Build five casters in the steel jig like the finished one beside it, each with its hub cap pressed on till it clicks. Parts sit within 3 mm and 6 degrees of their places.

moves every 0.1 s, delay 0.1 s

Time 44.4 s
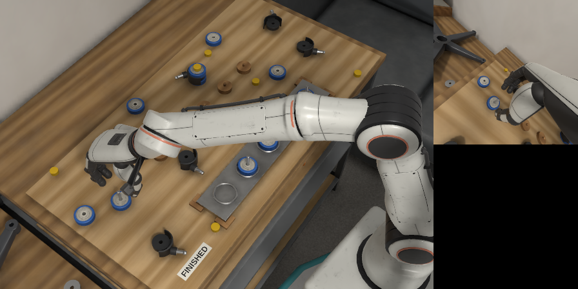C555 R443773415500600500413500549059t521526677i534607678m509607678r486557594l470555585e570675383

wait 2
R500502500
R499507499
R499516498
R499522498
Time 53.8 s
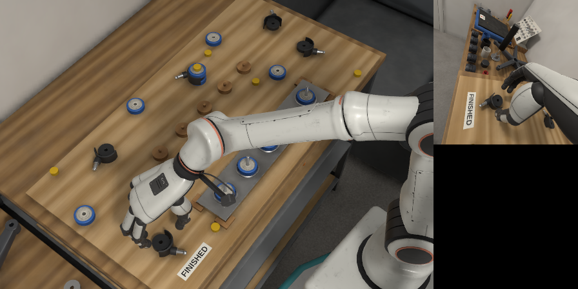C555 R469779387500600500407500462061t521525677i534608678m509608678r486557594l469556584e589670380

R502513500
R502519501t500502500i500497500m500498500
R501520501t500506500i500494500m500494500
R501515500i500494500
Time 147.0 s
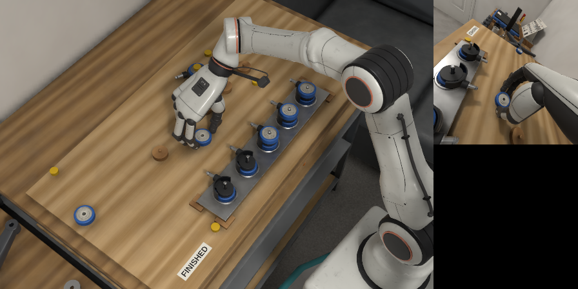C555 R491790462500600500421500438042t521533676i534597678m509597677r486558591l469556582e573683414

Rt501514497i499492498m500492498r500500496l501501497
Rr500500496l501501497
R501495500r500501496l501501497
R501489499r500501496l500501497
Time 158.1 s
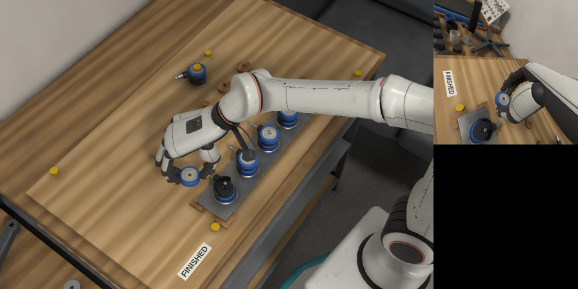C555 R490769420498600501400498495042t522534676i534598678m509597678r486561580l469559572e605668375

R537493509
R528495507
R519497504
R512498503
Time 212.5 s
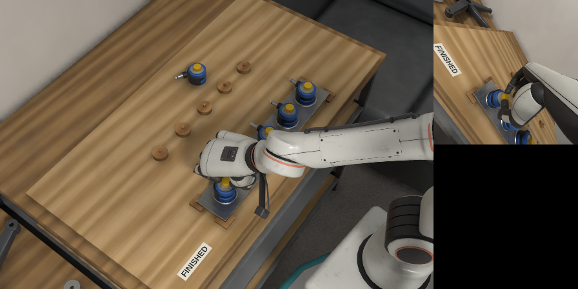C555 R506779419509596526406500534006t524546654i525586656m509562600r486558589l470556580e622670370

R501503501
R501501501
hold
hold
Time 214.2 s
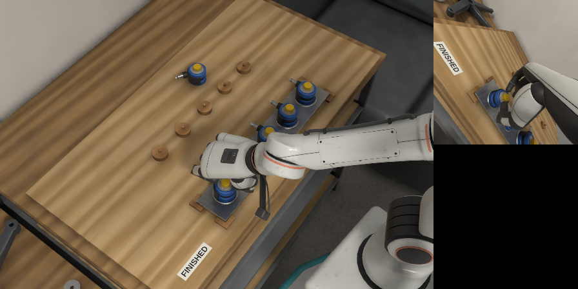C555 R506780419509596526405500533018t524539654i524595656m509561604r486557593l470556584e622670370

R501492500499500500500
R501488500497499501500t500501501i500499500m500500501
R501488501495499502500t500505500i500495500
R501492501493500502500
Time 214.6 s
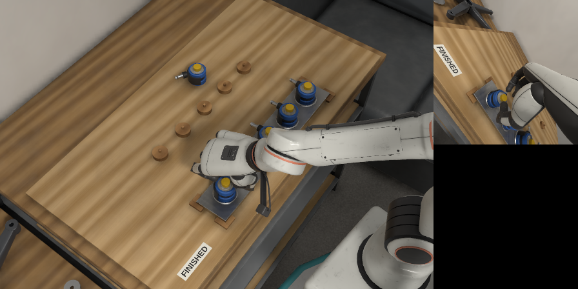C555 R506777419508597523405500532017t524539655i524594656m509561605r486558594l470556584e624671369

R500496501491500503500i501495500
R500499501490500503500i501495500
R501500501490500503500t500501500i500495500
R501500501491500503500t500502500i500495500
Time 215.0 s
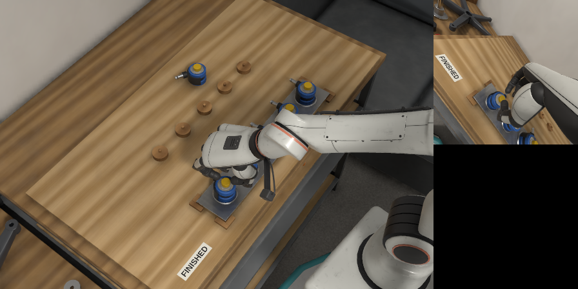C555 R506775418503600508405500532008t524544654i525587657m509561605r486558594l470556584e623671366

R501500501493500503500t500503500i500495500
R500500500495500502500t501504500i501495500
R500499500497500501500t501504501i501495500
Rt500504501i501495500
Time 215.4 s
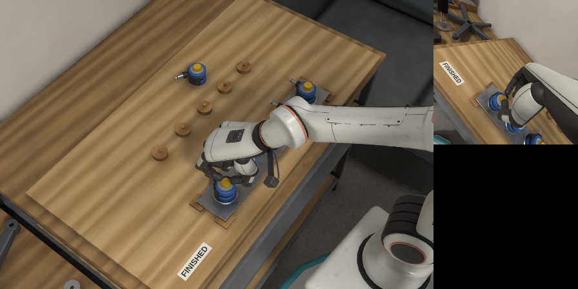C555 R506776418500600501405500532002t524548654i526582657m509561605r486558594l470556584e622671365

Rt500504500i501495500
Rt499504500i500495500
Rt500505500i500496500
R501500503t500505500
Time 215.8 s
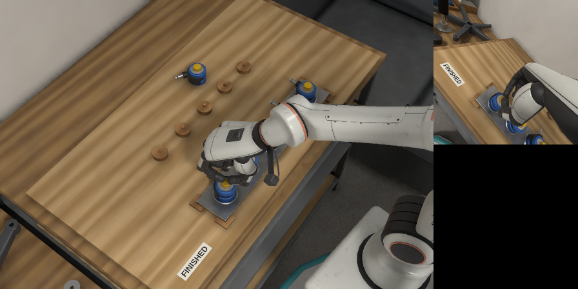C555 R506775418500600500405500532000t524552655i527576657m509561605r486558594l470556584e622671365

R501500505t500505499
R500502505t500501499i500499499
R500505502t501506496i501493496m500501497r500500497l500500498
R500508501t500502498i500497498m500499495r500500496l501500496
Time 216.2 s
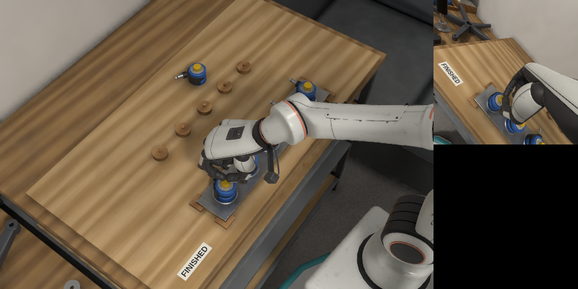C555 R506777419500600500405500532000t524556654i527574657m509562604r486558593l470556584e620670366

R501509500t500501499m500500495r500500496
R501511500i500498499m500500495r500500496l501501496
R501513500i500499500r500501496l500501497
R502516500t501509497i501493497
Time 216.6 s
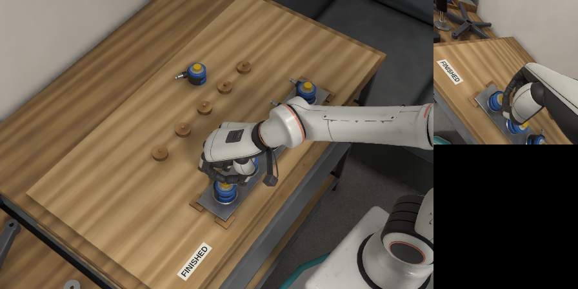C555 R505779420500600501405499532000t524556653i527572655m510562598r486557588l470557579e619670367

R502519499t503519491i503484491m499501498
R503520499499500499500t505528485i505476485m500501497r499501497l500501498
Rt505527486i505477486m500500496r500501496l500501497
R503519498m500500496r500501496l500501497
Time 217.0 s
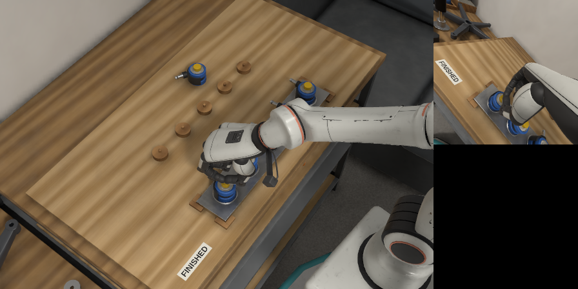C555 R505780420499600500405499532000t524557651i528571653m509563595r486559584l469558576e618670367

Rm500500496r500501497l500501497
hold
R503512498t504523490i504482490m499500500r499500500l501500500
R503503498t502511497i501494498m500498505r500499503l500499502
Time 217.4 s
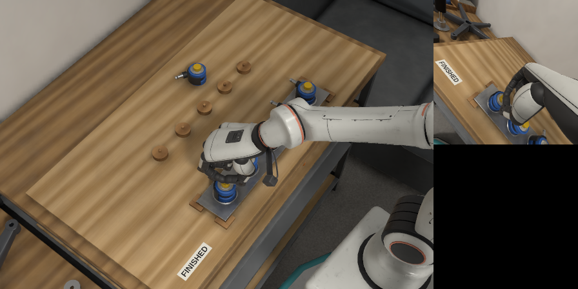C555 R505780420499600500405499532000t524557651i528571653m509563591r486559581l469559573e618670367

R504495499t501499502i499506503m500499511r500498510l500498506
R504487502t500497502i499502503m500500513r500498512l501497510
R508485509501497500500t500499501i499501501
R513490517500494500500t502511495i502489494m500501501r500500501l501500502
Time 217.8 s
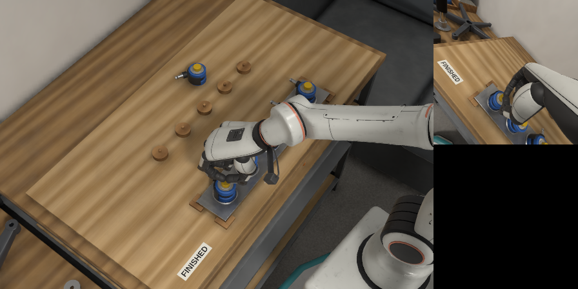C555 R507775421500600500405500530000t524556654i526576657m509561604r486557593l470555583e620671365

R518496524500492500500t504522488i505480487m500500496r500500496l501501497
R521499530500490500500t505526484i506476483m500500495
R522501530500490500500m500500495r500500496l501501496
R519502526500492500500i505477484m500500495r500500496l501501497
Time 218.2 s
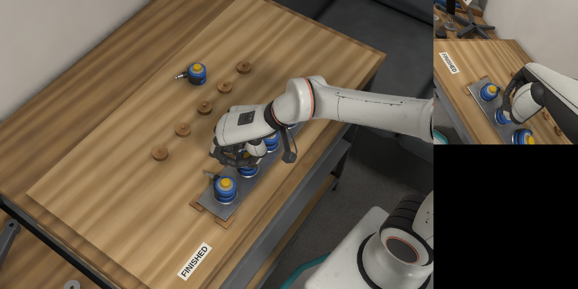C555 R515774432499600500402499519000t524558653i527573654m509562600r486557590l470556580e615670363

R513504518500494499500t504524485i505478485m500500496r500501496l501501497
R508507510t503520488i504482488m500500496r500501496l500501497
R504509505501498499500t503515490i504487491m500500496r500501496l500501497
R501509501t502510493i503491494m500500496r500501496l500501497
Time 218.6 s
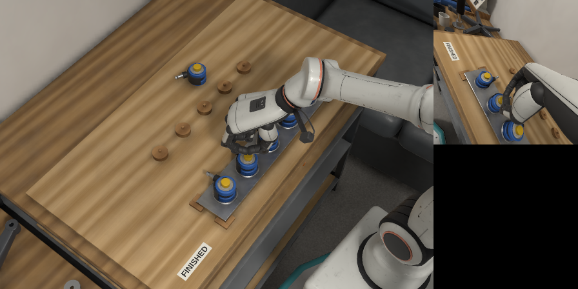C555 R520777438499600500401499511000t524558653i527573654m510562593r486558584l470558575e611669366

R500510500t501506496i502496497m500500496r500501496l500501497
R501512500t500501499i500500499m500501496r500501496l500501497
R501513500i497501501m500501496r499501496l499501497
R501517500t502511495i500490496m500502499r499502499l500500499
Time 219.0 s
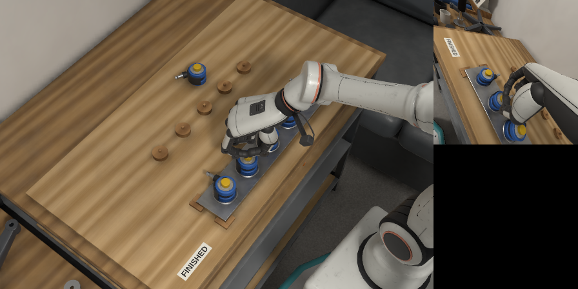C555 R519780438499600500401499511000t524558651i529573653m510562589r486559580l469559572e610669368

R502518500t504521490i503481490m500501502r499502501l501499502
R502518500t504525488i503479488m500501502l501499502
Rr500501500
Ri504479489
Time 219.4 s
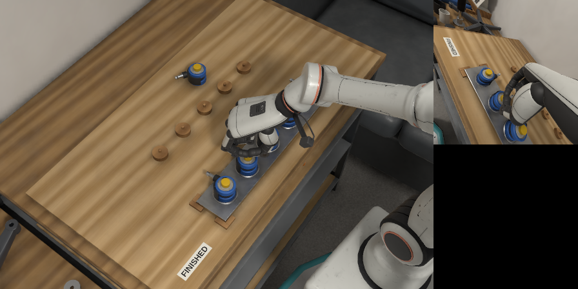C555 R519780438499600500401499511000t524557650i528572651m510564590r486561580l469559573e610669368

Rr500501499l500501500
R502514500t505524490i504480490l500501500
R502506500t503515495i502489496m500500503r500498503l501498503
R502497501t501502501i499502502m499498510r500498505l501498505
R503489502499501500500t501495503i499508504m499498514r500497511l501498506
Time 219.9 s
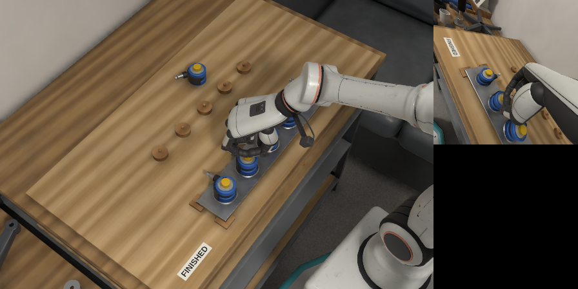C555 R520779438500600500401500510000t524558652i527573654m509563594r486559583l469558575e610669367

R506485506500502500500t501500502i500501503m499499512r500498511l501498509
R511488514500504500500t500503502
R518493523500506500500i500496500
R525498531500508500500t501508496i501492495m500500499r500500499l501500500
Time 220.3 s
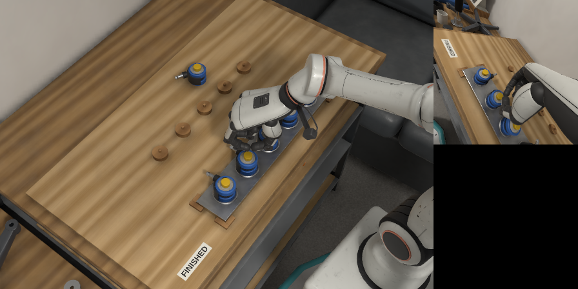C555 R523775443499600500401499515000t524558655i527576657m509562605r486557594l470556584e611669365

R527500534500509499500t503519489i503481488m500500496r500500496l500501497
R522503528500507499500t505527482i506473481m500500495r500500496l501500496
R515505519501505499500t504526483i505475482m500500495r500500496l501501496
R508507510t504520487i504480486m500500495r500500496l501501496
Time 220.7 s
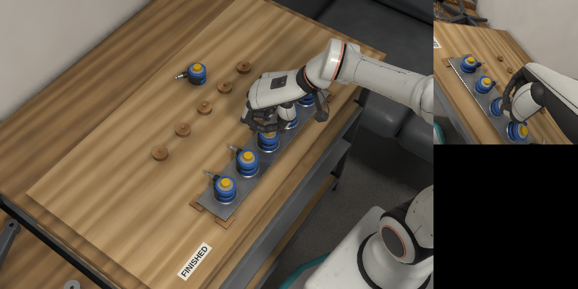C555 R534775456499600500404499527000t524560653i527574656m509562600r486557589l470556580e607669367

R503508504t504515490i504485489m500500496r500500496l501501497
R501509501t503511493i503489492m500500496r500501496l500501497
R501510500500501500500t502506496i502494496m500500496r499501496l500501497
R500512499t500501499i499498499m500500496r499501496l500501497
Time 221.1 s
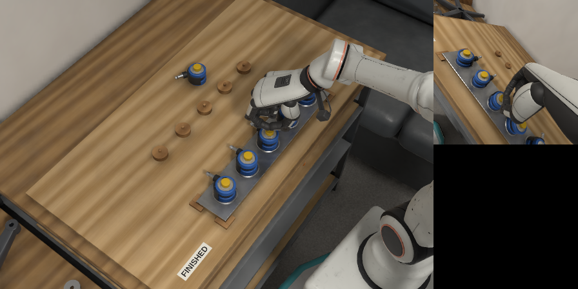C555 R535779457500600500404500527000t525560652i532573655m509562595r486557585l470558576e606668369

R501513500i496500500m500500496r500501496l500501497
R502517500t502512495i501489495m500501497r500501497
R502519500t504522489i503480488m500502498r500502499
Rt504525487i502478487r499502499
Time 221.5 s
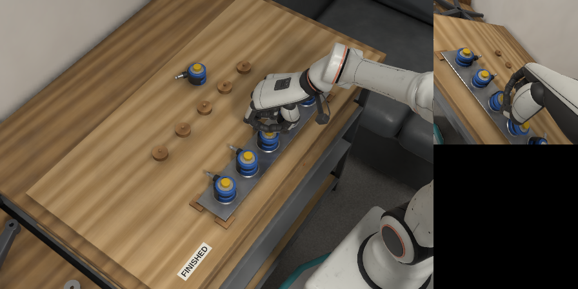C555 R534780458499600500404499529000t525559650i532573652m509563590r486558581l469559573e606668370

Rt504525488i500479488r499502499
Ri504477488
Rm500500499r500501499
R503514501t506523489i504478489m501500500r500501500
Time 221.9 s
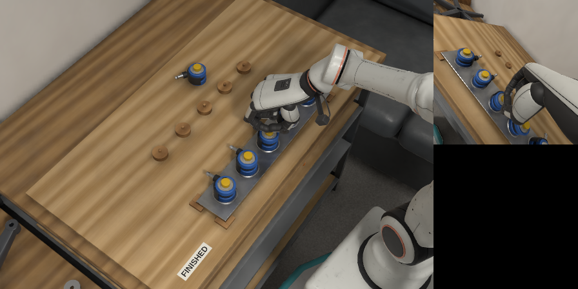C555 R534780457498600500404498528000t522560650i527573652m509564590r485560580l469559573e606668370

R503506501t505514495i502488495m500498504r500499502l501498503
R503497501t503500502i500500502m500498510r500498505l501497508
R503490502t502493503i498507503m500498512r500497511
R505485506500501499500t501499503i498500502m500500511r500498511l501499509
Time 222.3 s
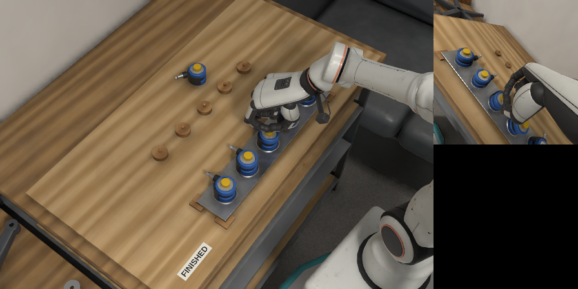C555 R535779457500600500404500528000t523559653i528575655m509561597r486559584l469556578e607669369

R511487514500503500500t501502500i499496499m500501506r500499506l501500504
R518494523500506500500t502513494i502486493m500501499r500500499l501500500
R524499531500509500500t503520489i504481488m500500495r500500496l501500496
R526501533500509499500t502514492i503487492r500500496l501501496
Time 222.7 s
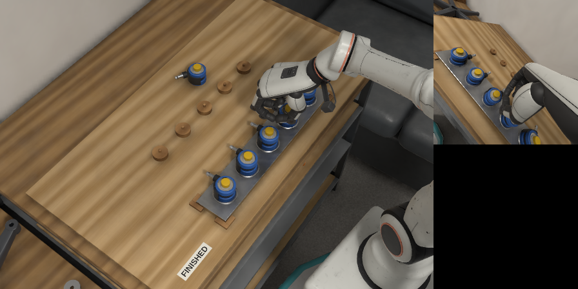C555 R542774467499600500407499537000t524558654i527573655m509562601r486557590l470556582e605668371

R521502527500507499500t502509495i502492495m500500495r500500496l501501496
R514504519501505499500t501504497i501497498m500500496r500501496l501501497
R508507511t500499499i500501500m500500496r500501496l500501497
R504508504501501500500t500498500i500502501m500500496r500501496l500501497
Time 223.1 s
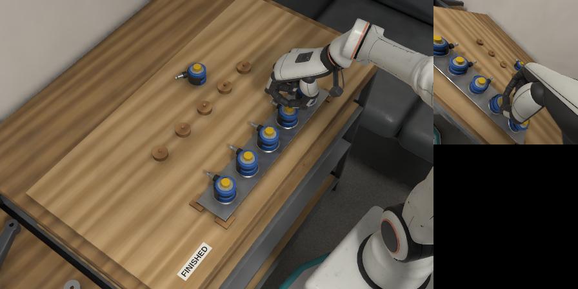C555 R549776476500600499410500544000t524558653i527574655m510562596r486558586l470557577e604668376

R501509501m500501496
R500510500i500501500m500501499r499502499
R500512499t501508496i501493496m500500502r499501502l500500502
R501515499t503519490i503484490r500501502
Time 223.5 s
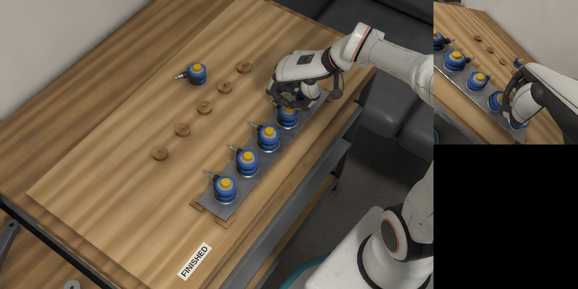C555 R549779477499600500410499544000t524557652i528574653m510563594r486559584l469558576e603668377

R501518499t504525486i504477486m500500499r500501499l501500500
R501519498m500501497r500501497l501501497
Rt505525487m500501497r500501496
Rm500501497l500501498
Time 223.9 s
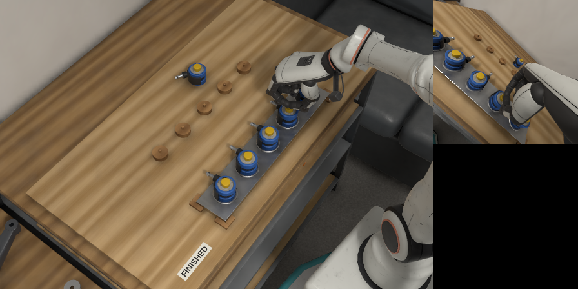C555 R549780477499600501410499545000t524558651i528573652m510563592r486560582l470559575e603668378

Ri504478488r499501498l500501498
hold
R501515498t504525489i504479489
R501507498t503515495i502488496m499498504r500499502l501499502
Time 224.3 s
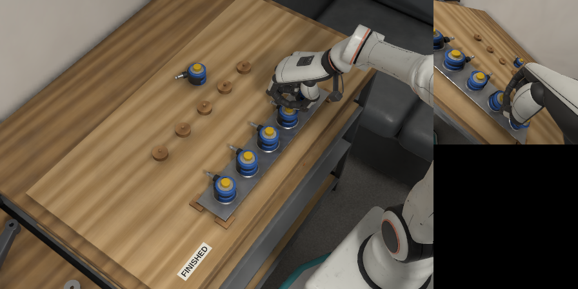C555 R549780476499600500410499544000t524559651i527573653m510564590r485560580l469560572e603668378

R501498499t501502501i500501502m499499506r500498506l501498506
R502490501500499499500t501494503i499507504m500499509r500497512l501497506
R505486506500497500500t501500502i500500503m500500512r500498511l501497510
R511487514500493500500t501506498i501494498m500500508r500499506l501498506
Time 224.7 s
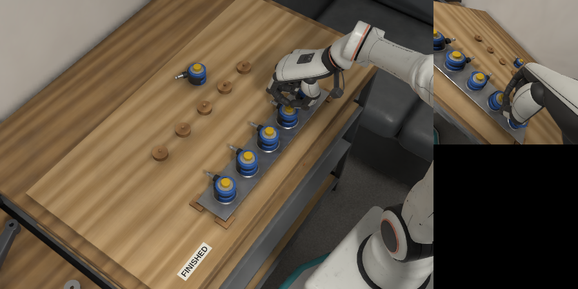C555 R550776478500600500409500542000t525556654i527578657m509562601r486557591l470556581e603668377

R516494522500488500500t502518491i503483490m500501500r500501498l501500500
R522498531500483500500t504527483i505475482m500500495r500500496l501501496
R524501534500482500500i505475482r500500496
R520504528499486500500m500500496r500500496l501501497
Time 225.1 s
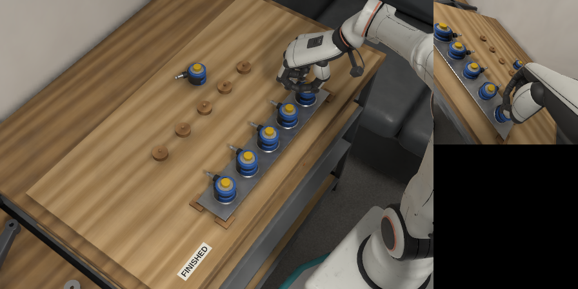C555 R560775491499600500402499518000t524560653i527574655m509562599r486557589l470556580e602670393

R514505518499491500500t504523485i505477484m500500496r500501496l501501497
R508506509500495499500t503519488i504481487m500500496r500501496l500501497
R503508504t503514491i504486490m500500496r500501496l500501497
R501509501t502509494i503490493m500500496r500501496l500501497
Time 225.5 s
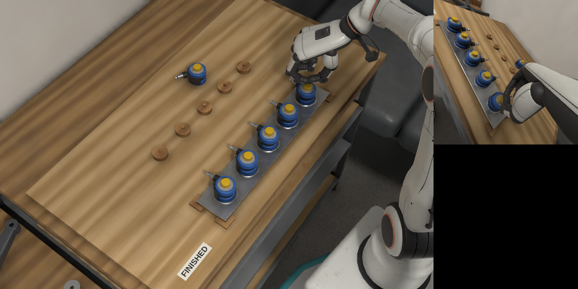C555 R563778495500600500401500511000t524560652i527574655m509562594r486558584l470558576e602672402

R500509499t501505496i502495496m500500496r500501496l500501497
R500511499t501500499i501500499m500501496r500501496l500501497
R500514499500499500500t500499500m500501496r500501496l500501497
R501517499t502511496i501490496m500502498r499502498l500501499
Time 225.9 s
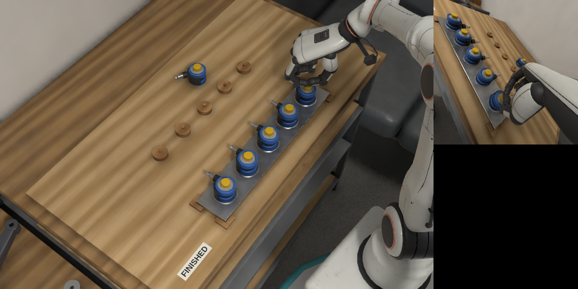C555 R562780495499600500401499511000t525558650i529574652m509563588r486559579l469559571e602673404

R501519499t504521491i503481490m500501501r499502501l500500501
Rt504524489i503478488r499502501
Rm500500501
hold
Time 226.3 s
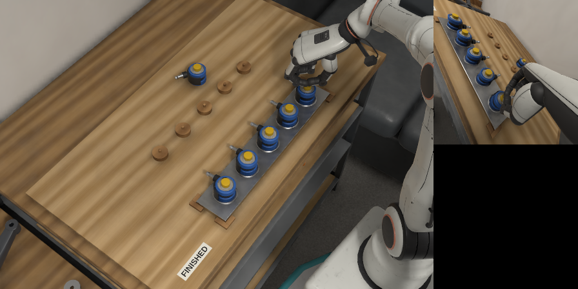C555 R562780495498600500401498511000t523559649i527574652m509564590r485561580l468559573e602673404

Rt501493505i499506505m500498507r500497506l501498505
R501516500t501491505i498510505m499498516r501496514l502496512
R501510500
R501500499r500499507
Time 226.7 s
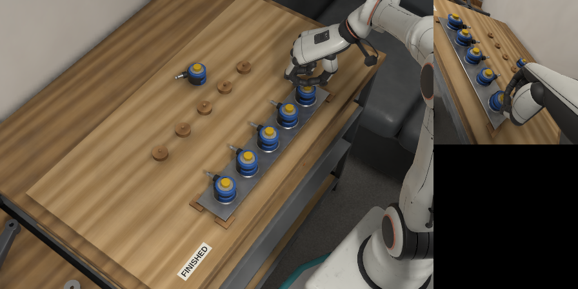C555 R562780495499600500401499510000t524557649i527575651m509561603r486557592l470555583e602673404

R501483499i497510507
R501467501500502499500t500490504i497513506
R504456503500504500500t500489501i498512501
R507455506500507500500t500485502i499512499
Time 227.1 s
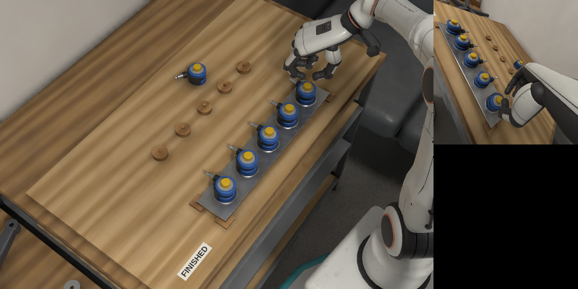C555 R563768496500600500401500513010t524545655i524591659m509562605r486557594l470555585e602671399

R511457512500511500500t499488500i499509498
R513462515500514500500
R514468515500514500500
R513476513500512500500
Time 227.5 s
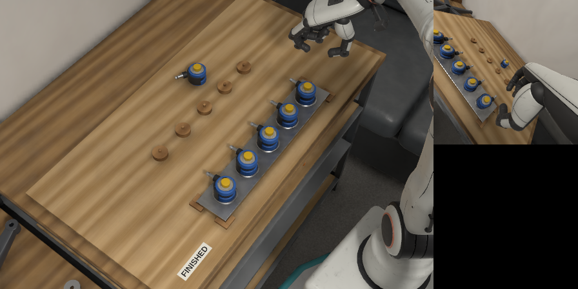C555 R569751502499600500405499532026t523533655i523600657m508562605r486557594l470555585e603670395

R509485509500509499500
R505492505500505499500
R502497502501502500500
hold
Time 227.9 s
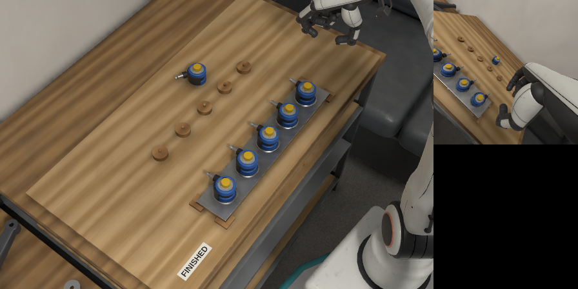C555 R571747505499600500409500540026t523533655i523600657m508562605r486557594l470555585e604670394

hold
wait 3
R500499498
hold
R500500499
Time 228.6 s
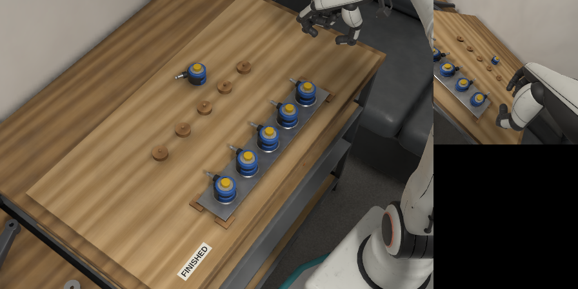C555 R571747505500600500409499540026t523533655i523600657m508562605r486557594l470555585e604670393

hold
hold
R498502499500498500500t501508500i500495500
R497505499500494499500i501495500
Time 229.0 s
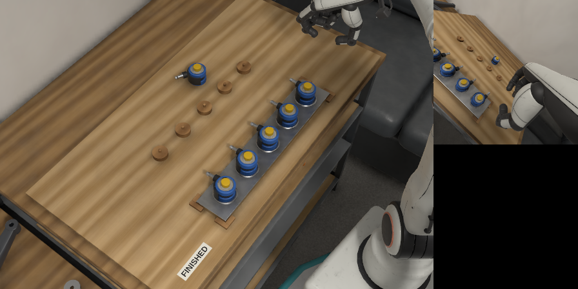C555 R571747505500600500408499539024t523535655i523599657m508562605r486557594l470555585e604670394

R494510500500489499500i501495500
R491515501499485500500i500495500
R488522501499480500500i500496500
R486525501500476500500
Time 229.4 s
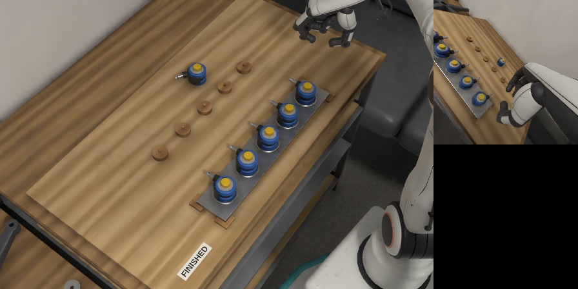C555 R567754505501600500401501517014t524541655i524593657m508562605r486557594l470555585e603672403

R485527500500474500500t500502498i501495498m500500499r500500499l500500499
R485528501499473501500t500500499i500499499m500500501r500501500l500500501
R485529501499473501500t500502499i500496499m500500499r500500499l500500499
R485528501499474500500t500499501i499501501m500500501r500500501l500500501
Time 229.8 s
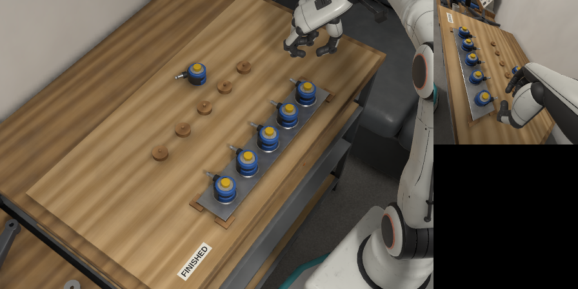C555 R561767506500600500403500476012t524543654i525590656m509561605r486557594l470555585e600679418

R486524500500476500500
R489521500500479500500
R491517500500483500500
R492513500499487500500
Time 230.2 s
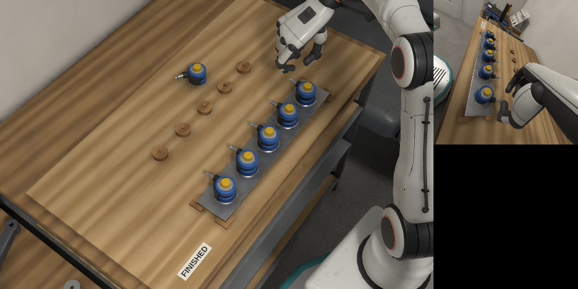C555 R555776506500600500416500446013t524542655i524591657m509561605r486557594l470555585e595687429

R495508500500491500500
R497505499500495500500
hold
hold
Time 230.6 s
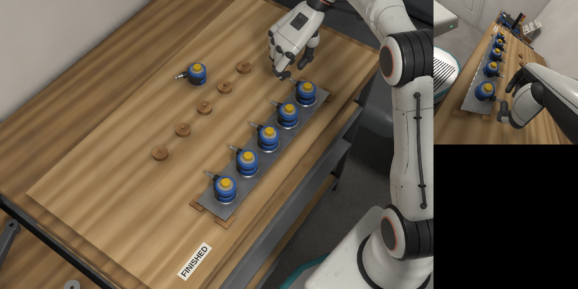C555 R554779506500600500421500438013t524542655i524591657m509561605r486557594l470555585e594689432

hold
hold
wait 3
R501502500
R501506500
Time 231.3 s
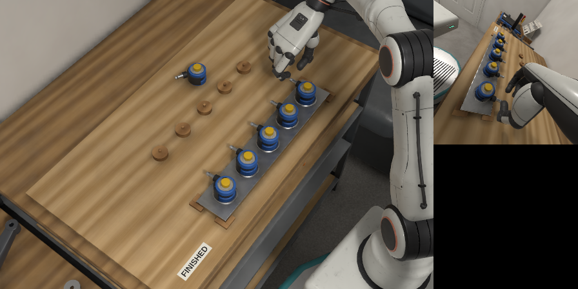C555 R554780506500600500421500438013t524542655i524591657m509561605r486557594l470555585e594689433

R501512500
R500516499
R500516499
R500513499
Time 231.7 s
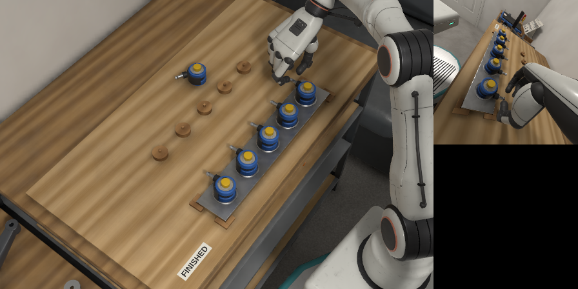C555 R554787507500600499421500438013t524542655i524591657m509561605r486557594l470555585e593691434

R501508499
R501503499
R501501499
R500500499
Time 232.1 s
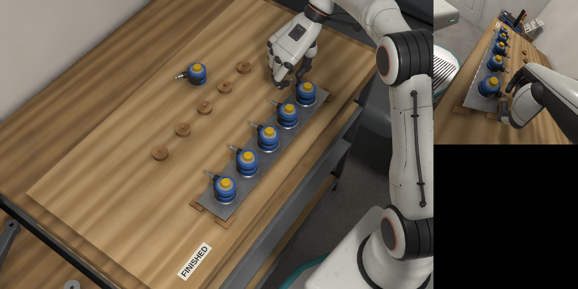C555 R554789507500600500421500438013t524542655i524591657m509561605r486557594l470555585e593692435

hold
Rt500503500i500497500
Rt500506500i501494500
Rt500505500
Ri501494499
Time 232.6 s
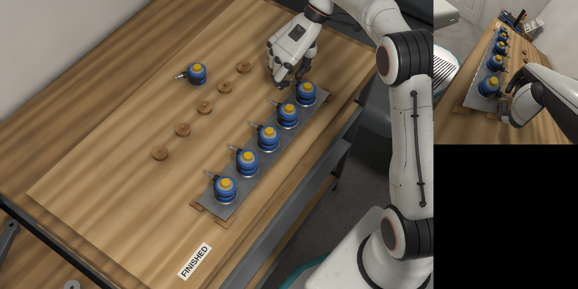C555 R554789507500600500421500438006t524547655i525587657m509561605r486557594l470555585e593692435

Rt500502500i500494500
Rt500502500i500495500
Rt500503500i500495500
Rt500504500i501494500
